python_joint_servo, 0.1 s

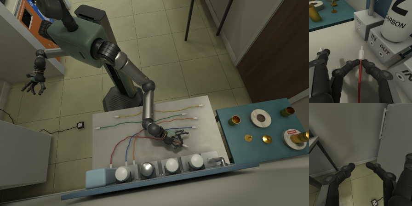R joints -24 5 46 135 -69 -15 129, 438 -317 124, 88 32 -35, 34 -94 -1, 26, tips 0 -23 145, 23 102 129, 0 21 147, -23 103 129. L joints -10 38 26 89 52 -76 109, 317 828 70, -7 79 -61, 100 6 -4, 2, tips 0 12 146, 23 -80 144, 0 -8 147, -23 -91 138. Torso joints 753. Base. Camera 513 786 1138, -34 -21 -92, -43 90 -5
right.servo_j([-0.424, 0.088, 0.810, 2.364, -1.204, -0.254, 2.251])
right.gripper.move(0.026)
right.move_thumb(0.000, -0.023, 0.145)
right.move_index(0.023, 0.102, 0.129)
right.move_middle(0.000, 0.021, 0.147)
right.move_ring(-0.023, 0.103, 0.129)
left.servo_j([-0.167, 0.671, 0.458, 1.551, 0.916, -1.319, 1.898])
left.gripper.move(0.002)
left.move_thumb(0.000, 0.012, 0.146)
left.move_index(0.023, -0.080, 0.144)
left.move_middle(0.000, -0.008, 0.147)
left.move_ring(-0.023, -0.091, 0.138)
torso.move(0.753)
base.move(0.000, 0.000, 0.000)

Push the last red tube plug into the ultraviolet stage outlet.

right.servo_j([-0.422, 0.090, 0.808, 2.365, -1.205, -0.257, 2.255])
right.gripper.move(0.027)
right.move_thumb(0.000, -0.022, 0.145)
left.servo_j([-0.269, 0.625, 0.476, 1.760, 0.851, -1.327, 1.823])
left.gripper.move(0.000)
left.move_thumb(0.000, -0.005, 0.137)
left.move_index(0.023, -0.078, 0.145)
left.move_middle(0.000, 0.016, 0.134)
left.move_ring(-0.023, -0.084, 0.142)
torso.move(0.752)
